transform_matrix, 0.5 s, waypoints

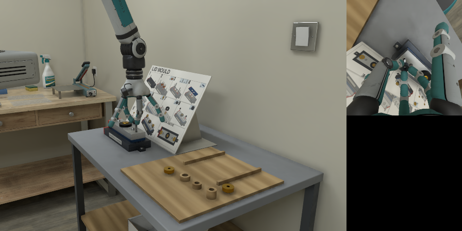R 523 -134 106, -1 -2 -100, 60 80 -2, 16, tips 0 -14 147, 98 -32 142, 10 14 146, -10 13 146, -89 -29 145. Base. Camera -347 -787 413, 84 48 -26, 50 -87 1
matrix: -0.800 0.600 -0.005 0.523 0.600 0.800 -0.022 -0.134 -0.009 -0.020 -1.000 0.106; gripper: 0.016; thumb: 0.000 -0.014 0.147; index: 0.098 -0.032 0.142; middle: 0.010 0.014 0.146; ring: -0.010 0.013 0.146; little: -0.089 -0.029 0.145
base: 0.000 0.000 0.000

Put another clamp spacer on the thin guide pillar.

matrix: -0.800 0.601 -0.005 0.522 0.600 0.799 -0.023 -0.134 -0.010 -0.021 -1.000 0.097; gripper: 0.001; thumb: 0.000 -0.001 0.140; index: 0.100 -0.033 0.140; middle: 0.006 0.006 0.141; ring: -0.004 0.002 0.139
